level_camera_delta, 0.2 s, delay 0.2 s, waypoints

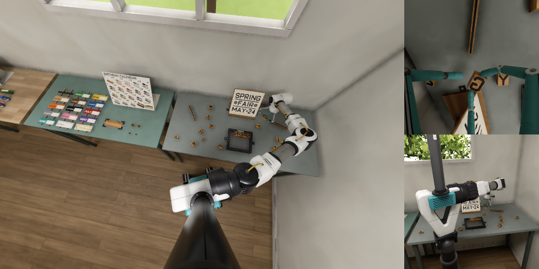R 559 1076 586, -4 100 6, -80 0 -59, 43, tips 0 -27 171, 26 13 173, -26 13 173. Base. Camera 1124, -1 93 36, 100 1 0

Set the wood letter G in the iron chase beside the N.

R450500450500590500485t500499500i495499499m505499499 B500500500
